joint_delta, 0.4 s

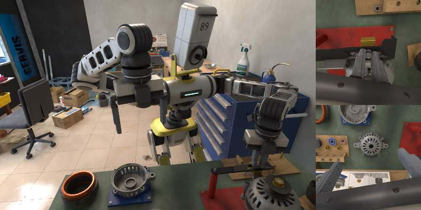R joints 144 52 -114 85 -59 113 -147, 401 -320 358, 0 0 -100, 0 100 0, 110. L joints 95 20 -83 84 -86 99 -145, 476 56 152, 0 0 -100, 50 87 0, 12. Torso joints 334. Base. Camera 786 -406 594, -86 30 -42, 34 94 -3

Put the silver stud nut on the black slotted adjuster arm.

L500501500501500500495510 B500500500
